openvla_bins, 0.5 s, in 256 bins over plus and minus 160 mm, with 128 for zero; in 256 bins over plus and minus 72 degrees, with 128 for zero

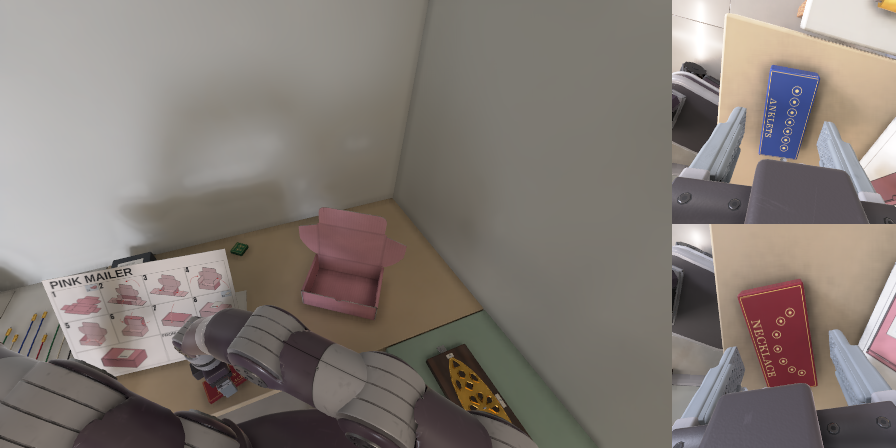R -290 392 722, 0 72 69, -58 -57 59, 83. L -578 465 647, 1 72 69, -40 -63 66, 70. Base. Camera 824, 0 -72 -69

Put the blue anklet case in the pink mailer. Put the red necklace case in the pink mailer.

127 140 139 128 128 128 225 127 140 140 128 127 128 190 128 128 128
